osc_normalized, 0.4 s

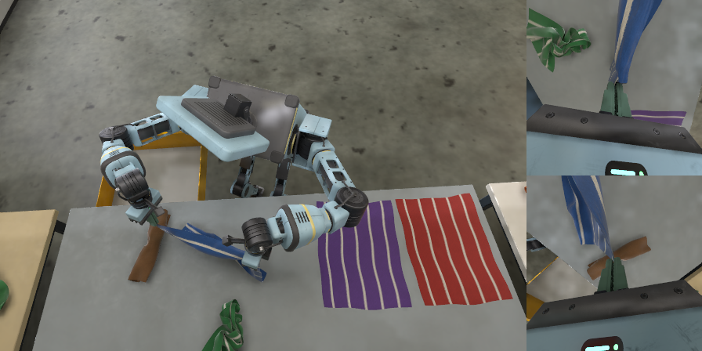R 565 -176 1055, 24 5 -97, 97 -3 24, 2. L 563 197 1044, 14 -5 -99, -99 0 -14, 2. Base. Camera 707 327 2000, -41 -20 -89, -34 94 -5

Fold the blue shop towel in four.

[0.232, -0.004, -0.220, 0.000, 0.000, 0.000, 1.00, 0.234, 0.001, -0.227, -0.004, -0.001, 0.000, 1.00, 0.000, 0.000, 0.000]
